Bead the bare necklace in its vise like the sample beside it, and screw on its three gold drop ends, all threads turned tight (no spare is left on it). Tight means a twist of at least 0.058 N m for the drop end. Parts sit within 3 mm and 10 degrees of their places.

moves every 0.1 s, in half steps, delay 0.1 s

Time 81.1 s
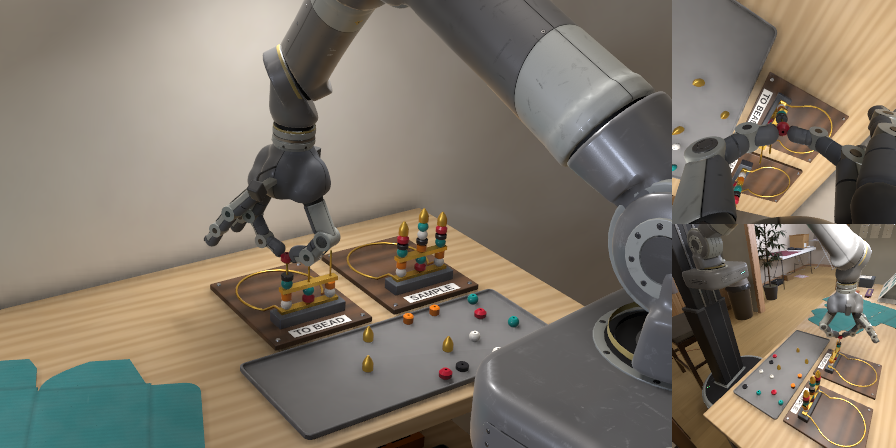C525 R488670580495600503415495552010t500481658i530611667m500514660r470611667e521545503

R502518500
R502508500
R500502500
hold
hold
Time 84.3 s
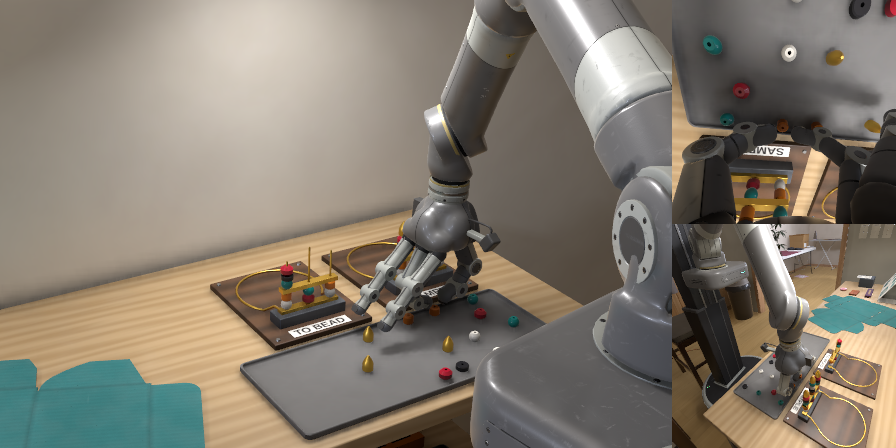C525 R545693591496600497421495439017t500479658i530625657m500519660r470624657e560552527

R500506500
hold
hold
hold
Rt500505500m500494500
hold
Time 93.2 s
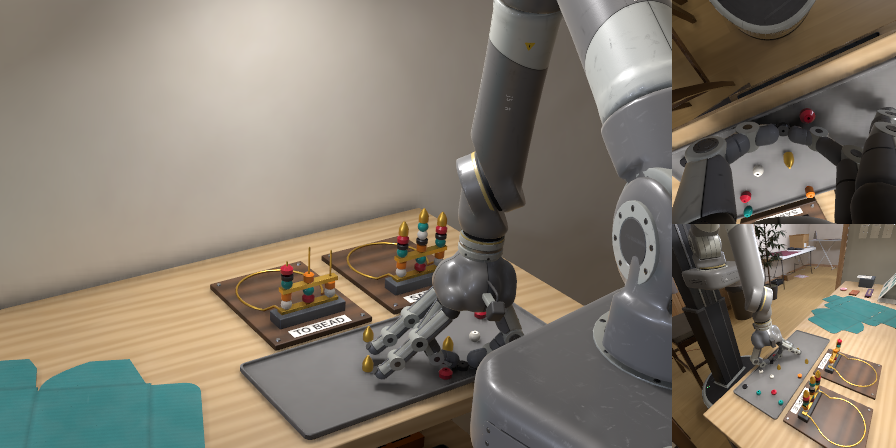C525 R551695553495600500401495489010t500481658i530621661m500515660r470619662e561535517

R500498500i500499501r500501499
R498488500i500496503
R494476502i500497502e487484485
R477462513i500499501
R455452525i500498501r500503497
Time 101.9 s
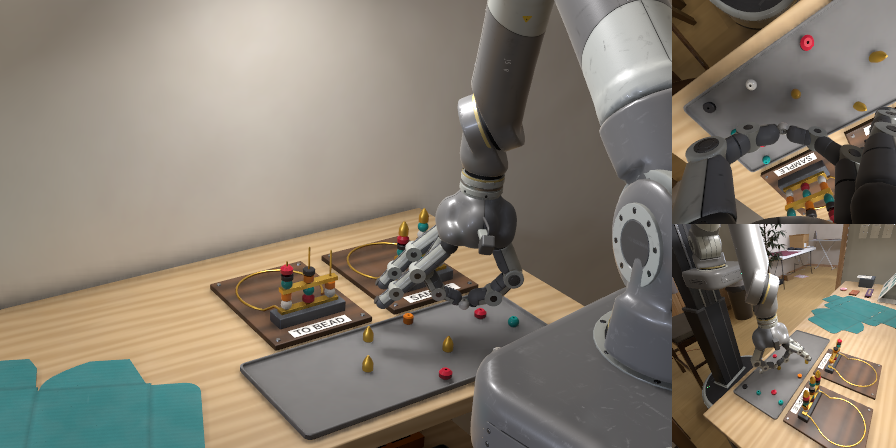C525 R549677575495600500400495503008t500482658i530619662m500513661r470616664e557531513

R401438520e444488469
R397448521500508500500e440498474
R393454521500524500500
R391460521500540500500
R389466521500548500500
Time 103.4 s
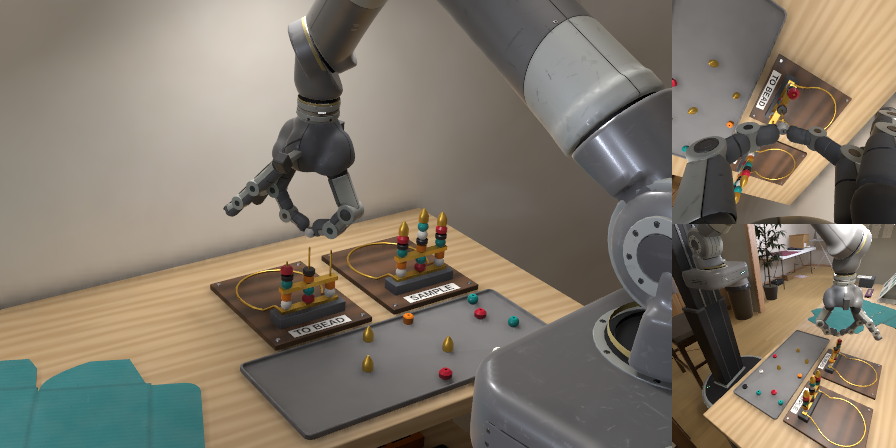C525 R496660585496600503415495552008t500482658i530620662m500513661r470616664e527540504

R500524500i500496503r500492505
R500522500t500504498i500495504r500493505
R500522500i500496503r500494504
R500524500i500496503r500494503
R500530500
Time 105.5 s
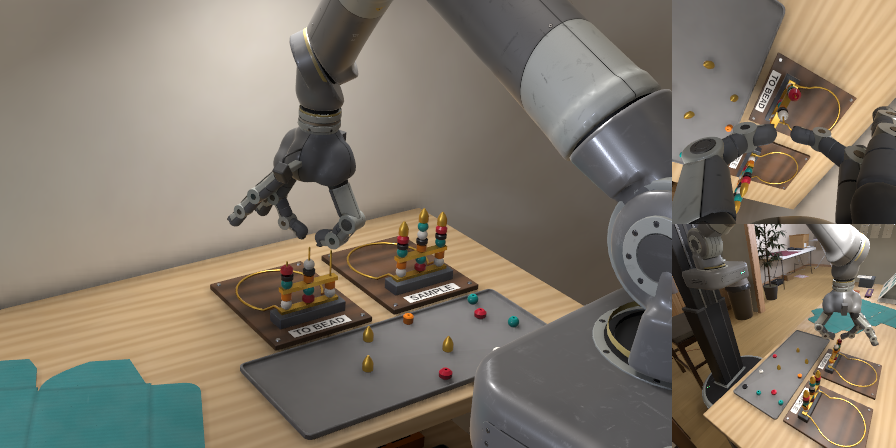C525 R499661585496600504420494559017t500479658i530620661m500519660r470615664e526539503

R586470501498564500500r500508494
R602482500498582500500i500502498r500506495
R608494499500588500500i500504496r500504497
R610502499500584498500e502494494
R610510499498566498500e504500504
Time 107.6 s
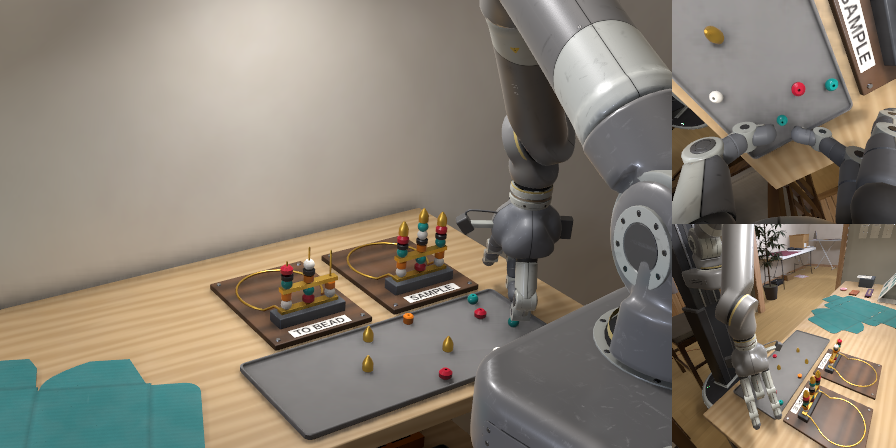C525 R574689584500600505504495600017t500478658i530622660m500519660r470625657e550545521

R500528500e493522508
R500528500e493522508
R500518500e498512506
R500508500e502506504
R500504500e502502502
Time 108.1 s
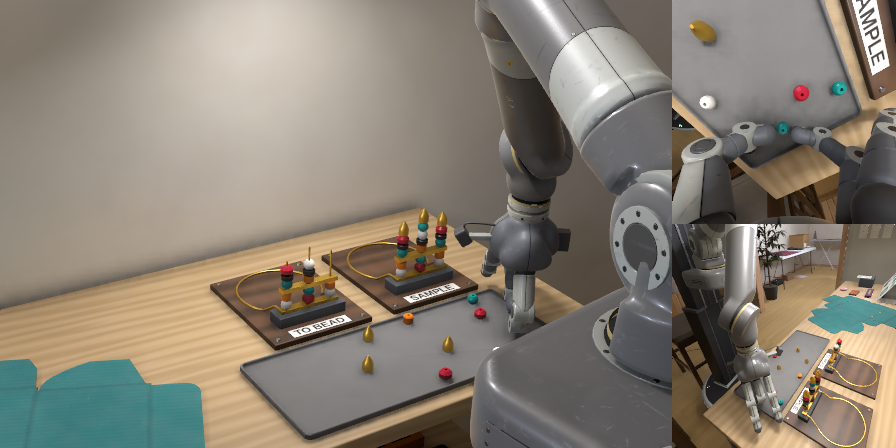C525 R574694584500600505504495600017t500478658i530622660m500519660r470625657e549550523

hold
hold
hold
Rt500505500i500503497m500495500
R500502500
Rt500505500m500495500
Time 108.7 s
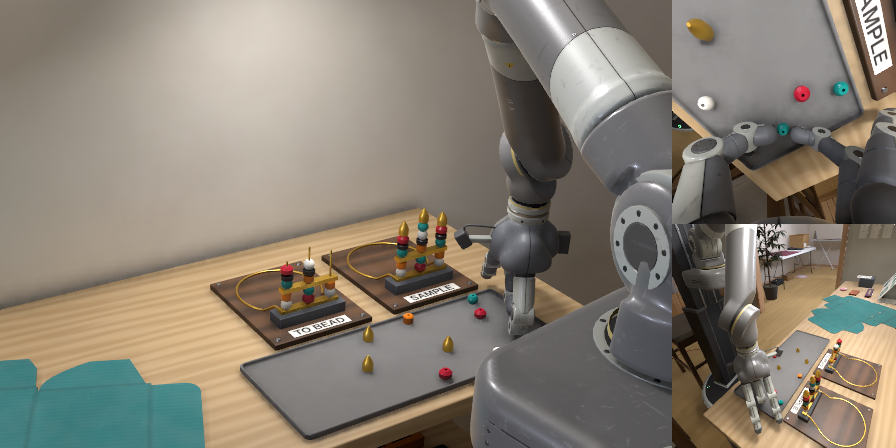C525 R574695584500600505504495600011t500481658i530621660m500516660r470625657e549550523

R500500500t500504500m500495500
Rt500499499m500498499
Rt500500498i500502499m500498498r500498502
Ri500500499r500496503
Rt500502499i500499501m500497499r500496503
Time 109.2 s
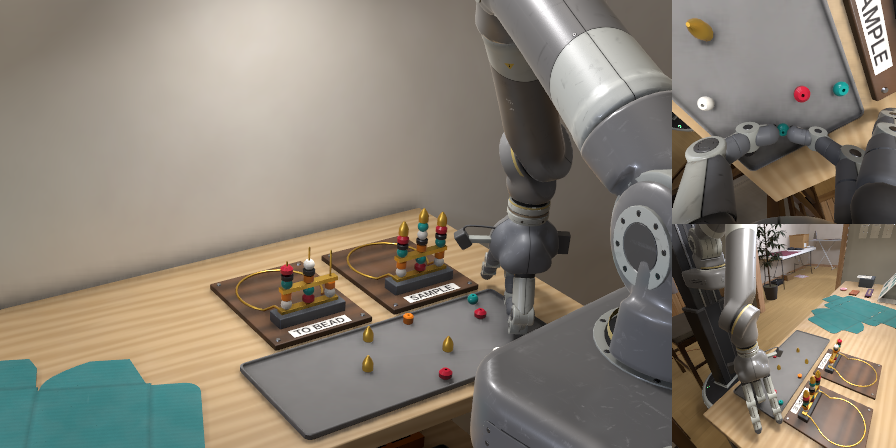C525 R574695584500600505504495600009t500482658i530621660m500514660r470623659e549550523

R500492500i500496503r500497502
R500482500i500495504r500495504
R500460500i500497502
R498436500i500498501
R486416499
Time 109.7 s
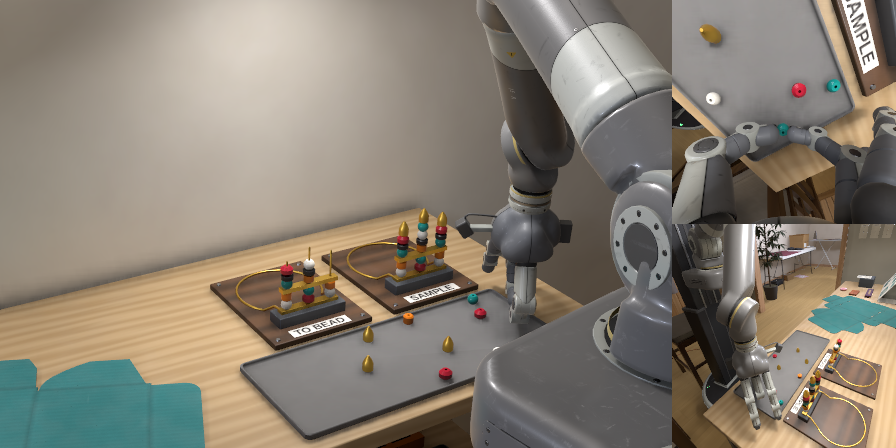C525 R574686585500600506504494600009t500482658i530616664m500514660r470616664e549544519

R466404500
R442408500
R422422499
R406438500
R396452503
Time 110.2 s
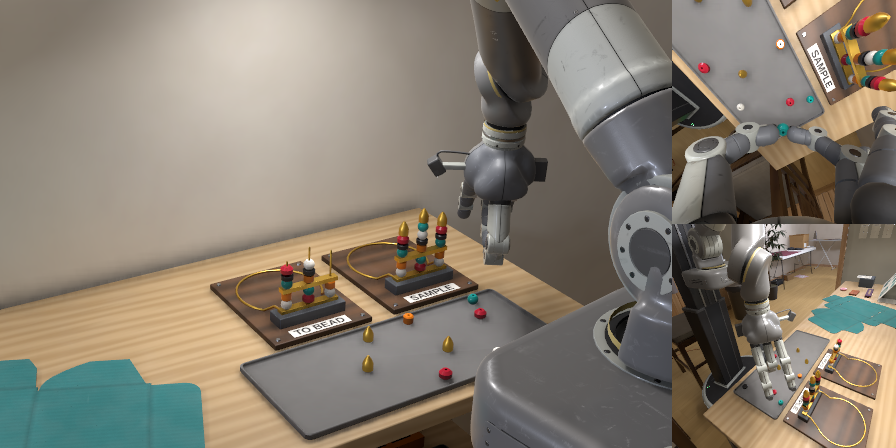C525 R557663584500600506504494600009t500482658i530616664m500514660r470616664e540531506

R392464501498498498500
R388474501500496498500
R386482501500492500500e450514473
R386488501500490502500
R386494501500488500500
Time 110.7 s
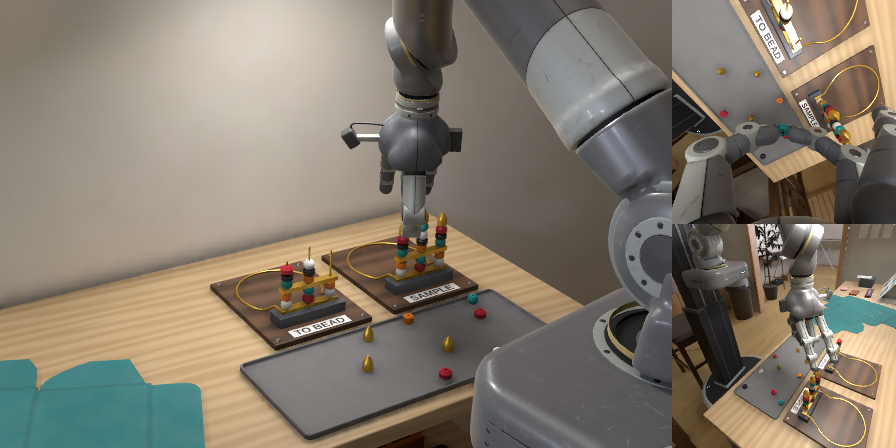C525 R526656585500600505499495600009t500482658i530616664m500514660r470616664e526534498

R386500501500488500500
R392508501500488502500
R408512500500490502500
R432512500500494500500
R458514501
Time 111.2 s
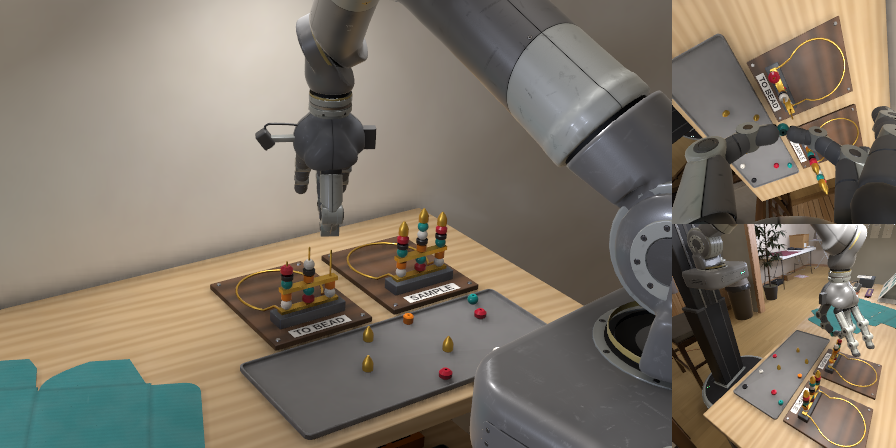C525 R499658585500600505489495599009t500482658i530616664m500514660r470616664e517542496

R480512499500498502500
R494504500
hold
hold
hold
R500512500t500503499i500498502m500496498r500498501
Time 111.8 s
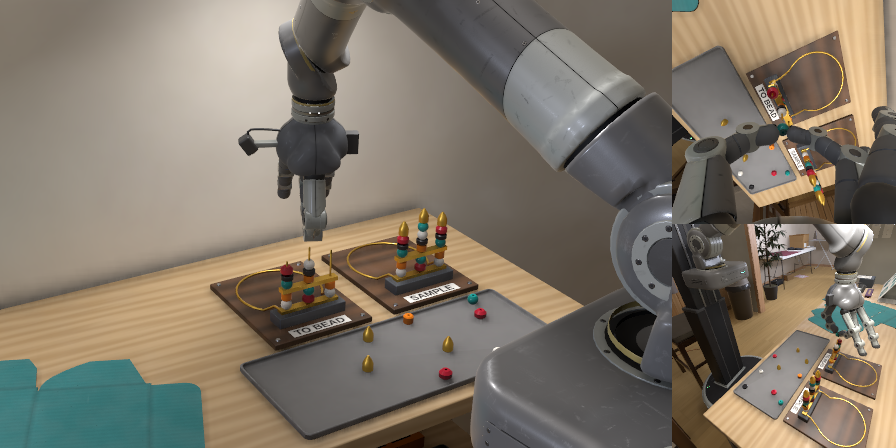C525 R496660585499600505488495599009t500482658i530616664m500514660r470616664e517543497

R500524500i500496503r500496503
R500526500i500495504r500495503
R500522500i500495503r500495503
R500524500i500496502
R500528500r500498501
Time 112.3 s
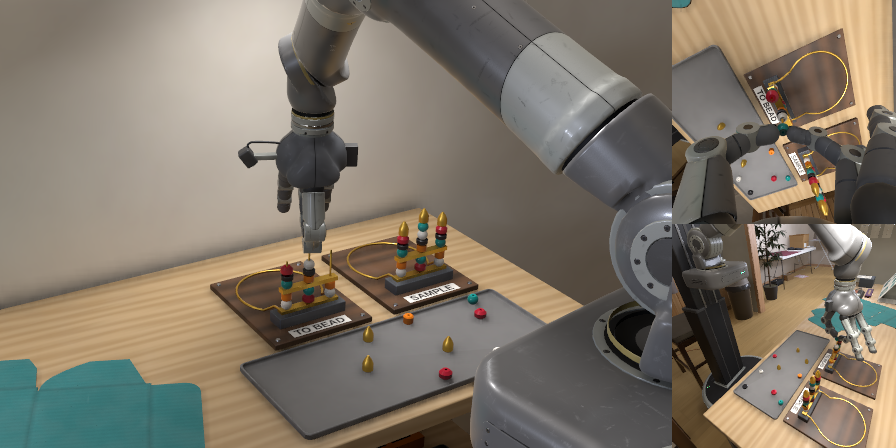C525 R496665585499600505488495599009t500482658i530610668m500514660r470610668e516547499

R500522500
R500512500
R500504500
hold
hold
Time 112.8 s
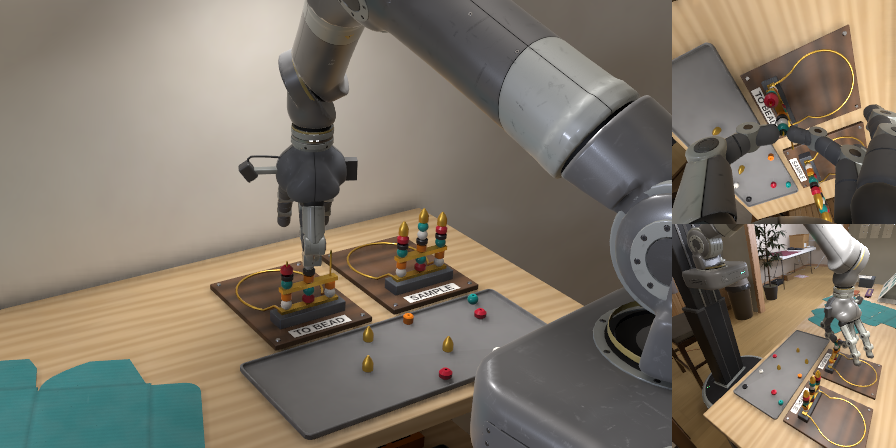C525 R496670585499600505488495599009t500482658i530608669m500514660r470608669e515549500

R500498500t500502499i500500501m500497498
R500496500t500501500i500500501m500499500
R500486500t500499500i500499500m500501500
R502472500500498500500t500498500i500499500m500502500
R508452501500488500500t500496500i500501499m500505500r500501499
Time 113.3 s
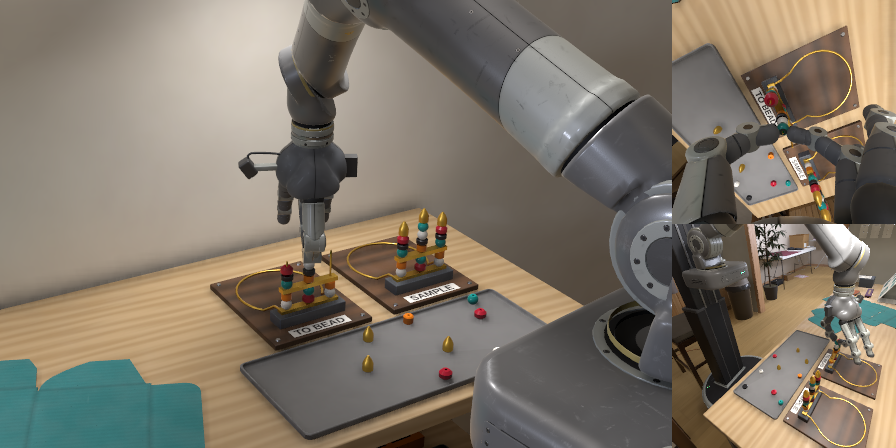C525 R496666585499600505488495599010t500481658i530607669m500514660r470608669e516547499

R520440505500476500500t500497500i500509494r500508495
R553450513500458500500i500512492r500512492e538460506
R583474521500440500500i500511492r500512492
R600502526500426500500i500508494r500508494
R604522528500416500500i500505495r500504496
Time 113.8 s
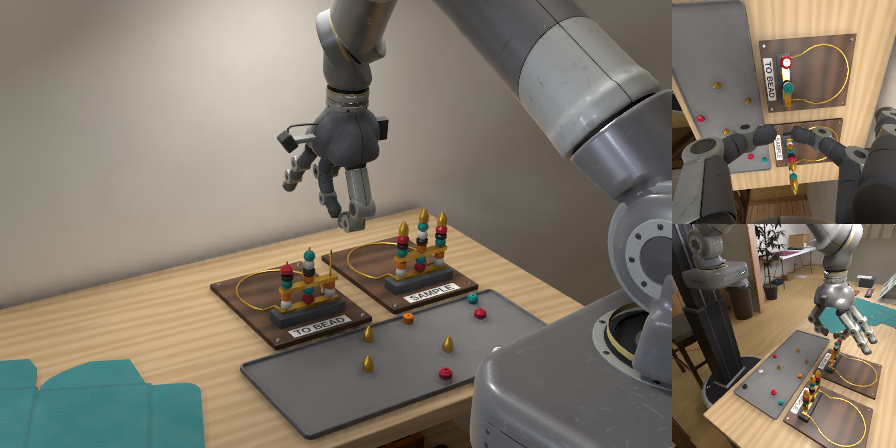C525 R513657589497600505444494583017t500479658i530621660m500519661r470622659e529536503

R602534524498412498500i500503497r500502498
R594538522500412498500i500502498r500502498
R590544524500412500500r500505496
R592550524500410500500
R594558524500410500500r500502498
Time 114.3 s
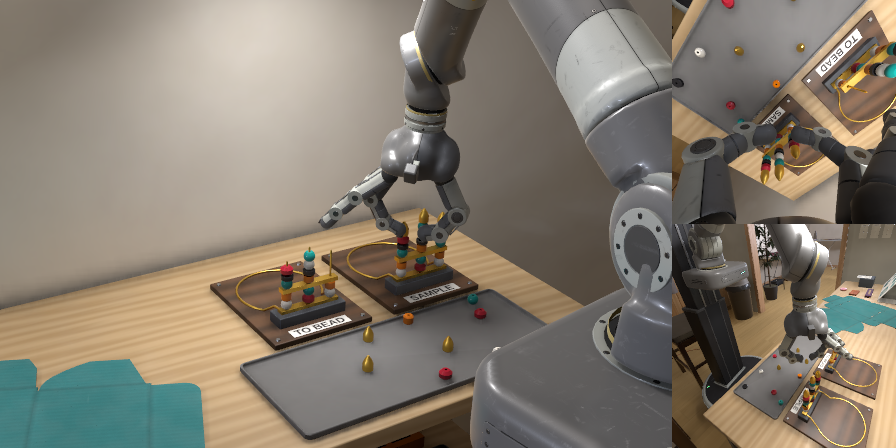C525 R539669596495600501401495511017t500478658i530624657m500519661r470624657e551539518

R592566522500412500500e571544548
R581568519500424500500e561548542
R567564516500438500500e552548535
R545552511502458500500e538540526
R522538505502476500500e519526515
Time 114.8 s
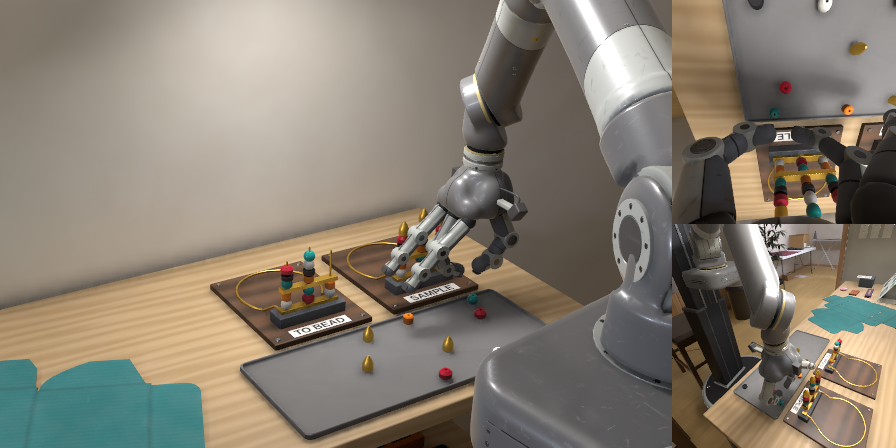C525 R560686600496600497415495448017t500478658i530624657m500519661r470624657e568552528

R508520501502488500500e506514508
hold
R500500500
hold
R500500500
R500510500
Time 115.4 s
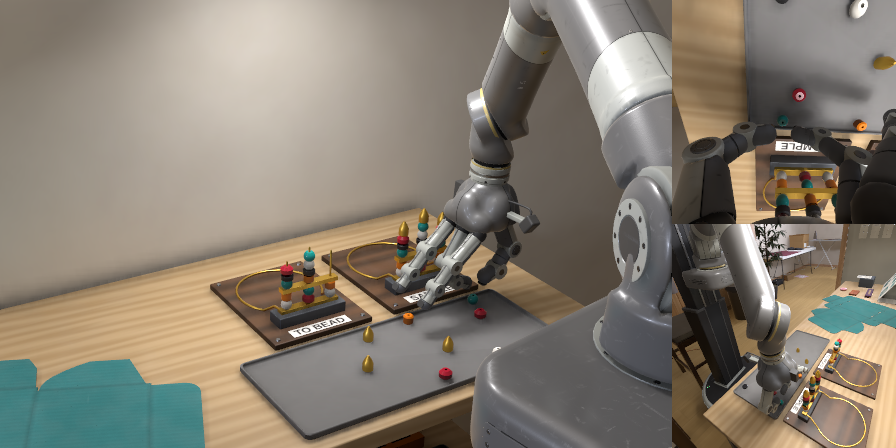C525 R561689601496600497418495443017t500478658i530624657m500519661r470624657e569554529

R500522500
R500526500
R500522500
R500512500
R500506500
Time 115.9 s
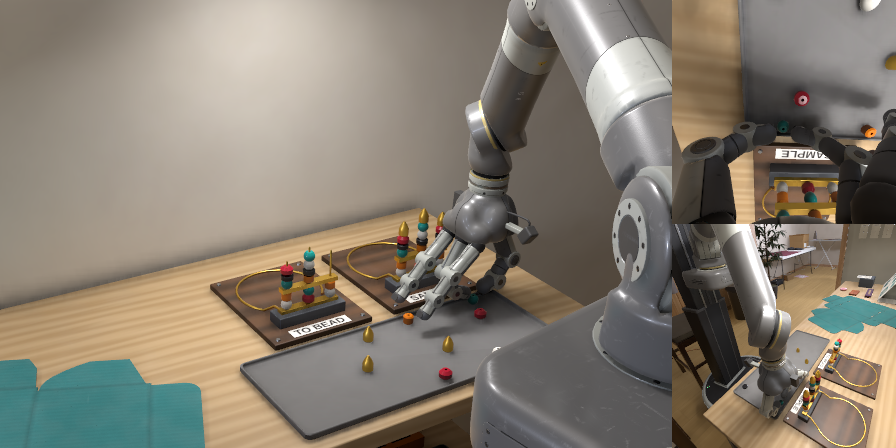C525 R561694601496600497418495443017t500478658i530624657m500519661r470624657e569558531

R500504500
hold
hold
Rt500501499m500498499
Rt500506499m500494499
Rt500505500
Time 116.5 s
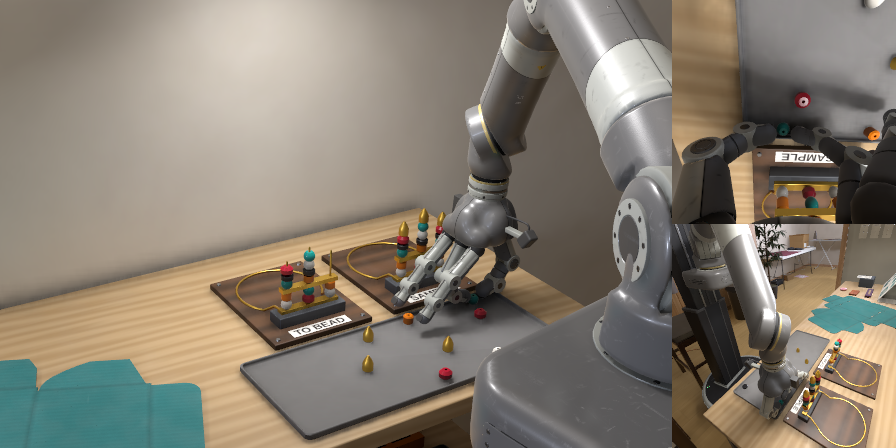C525 R561695601496600497418495443016t500479658i530624657m500518660r470624657e569558531

Rt500504500m500495500
Rt500504500m500495500
Rt500500499i500498502m500498499r500498501
Ri500496504r500495504
Ri500495504r500494505
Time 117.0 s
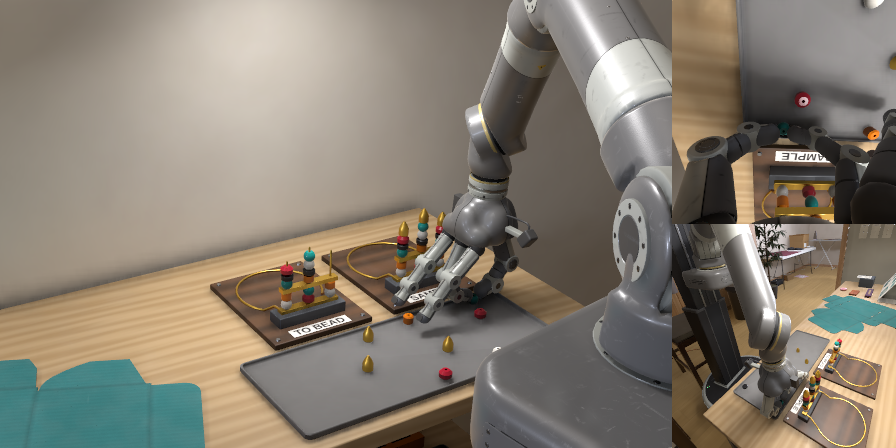C525 R561695601496600497418495443009t500482658i530624658m500514661r470623658e569558531

Ri500494505
R500492500t500502499i500495504m500498499r500496503
R500482500500502500500
R488468497500514500500
R472452494498530500500
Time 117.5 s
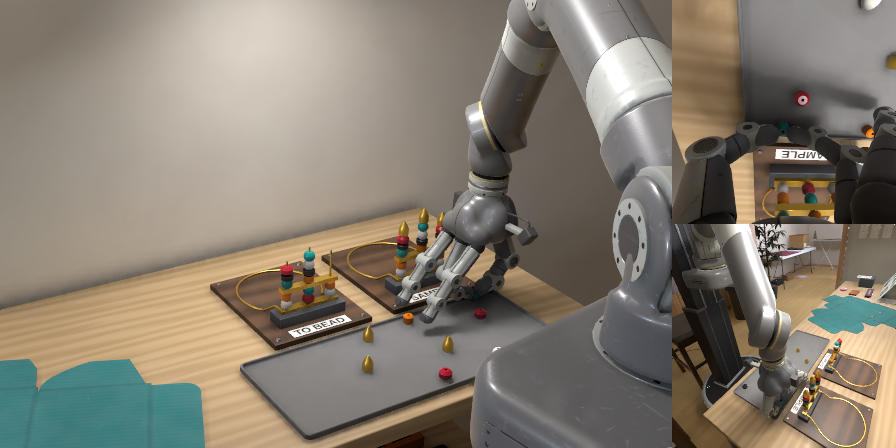C525 R560692601496600498417495445009t500482658i530616664m500514660r470616664e568555530

R447442489498550500500
R429440486500568500500
R415442483500580500500
R409446482500586500500e415466457
R405452480498584500500
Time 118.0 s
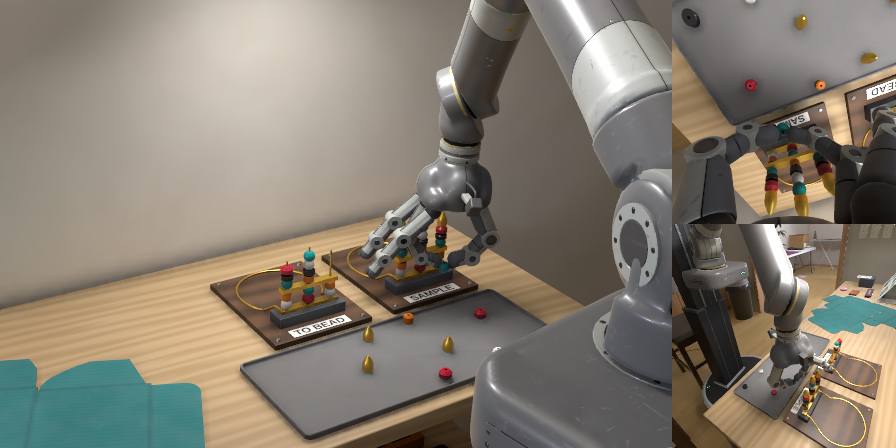C525 R543676598494600501400494502009t500482658i530616664m500514660r470616664e551544520

R403454480498576500500
R405460480500554498500
R403462482500528500500
R409470484500512500500
R423478485
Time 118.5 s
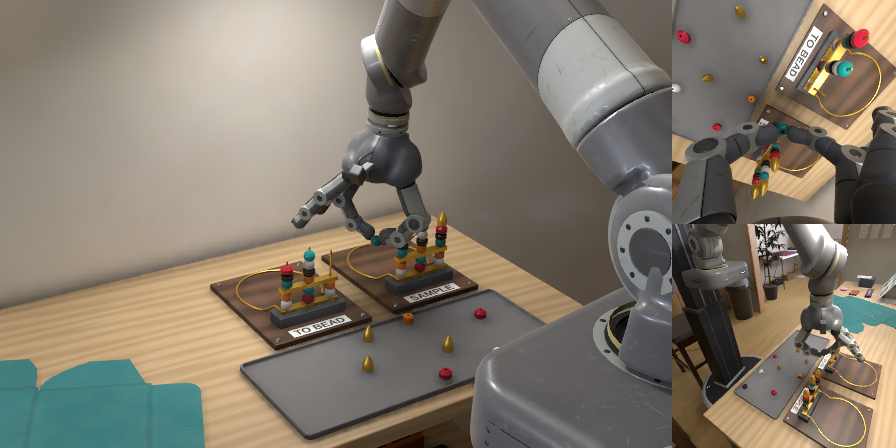C525 R515665592495600503414495551009t500482658i530616664m500514660r470616664e534540509

R443490488
R464500494
R484504497
hold
hold
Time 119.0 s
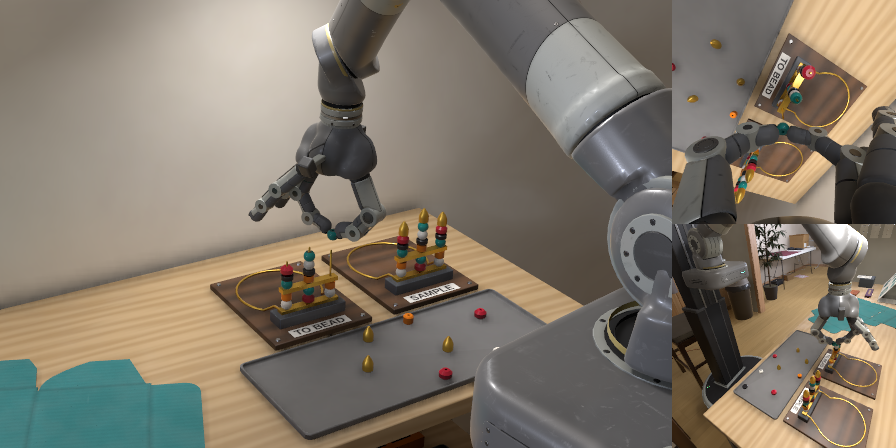C525 R504663590496600503415495552009t500482658i530616664m500514660r470616664e530542507

hold
R500502500
R498512502i500498502m500496498r500498502
R498522502i500496503r500496503
R500524500r500494504
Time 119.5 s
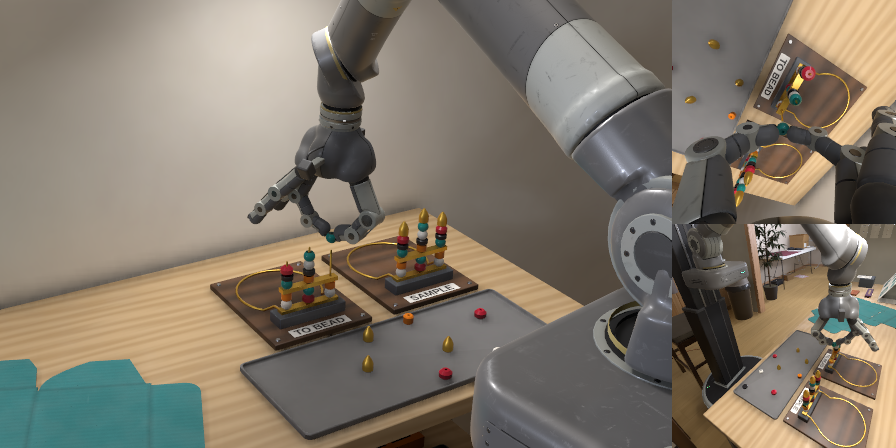C525 R504666590496600503415495552009t500482658i530615665m500514660r470614665e529543508

R502522500i500498501
R502524500i500498501r500496502
R500532500i500497502r500497502
R500540500
R500542500e491526509
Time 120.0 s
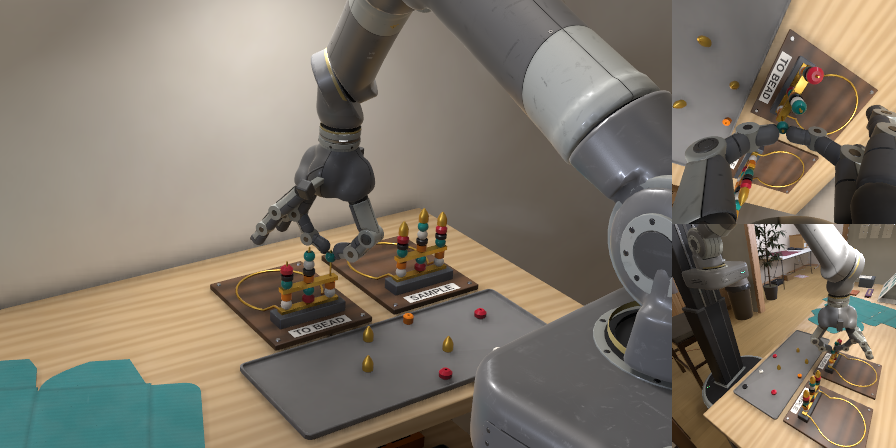C525 R504674590496600503415495552005t500483657i530610668m500511659r470608669e529548511

R500530500t500502500i500498501
R500516498t500502500m500499500
R500500500500500500500
Rt500502499
R500500500t500502499m500499500
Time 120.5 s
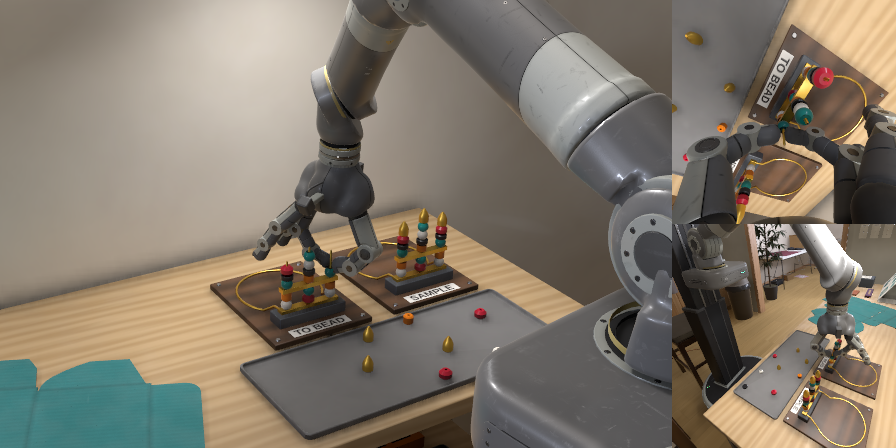C525 R504678590496600502415495552003t500483658i530608669m500510658r470608669e528550512

hold
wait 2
R500498500t500501500
R500488500t500499500m500501500
R500474500t500498500m500502500
R500450500500502500500t500496500m500503500
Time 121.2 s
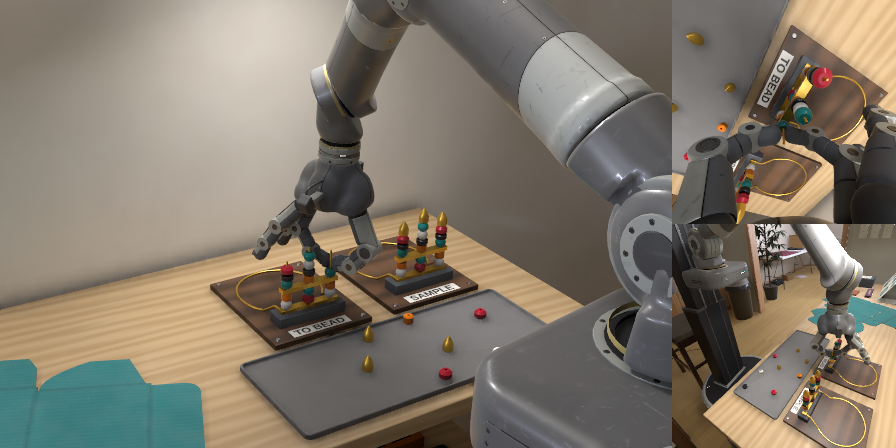C525 R504676590496600502415495552003t500484657i530608669m500511659r470608669e528548511

R506432498500506500500t500494500i500503498m500506500r500503498
R526428494500518500500t500496501i500510493m500506501r500510494
R551436487500532500500i500513491m500505501r500512492
R581456481498544500500i500511492m500503501r500510492
R601478478498554500500i500507494r500506495
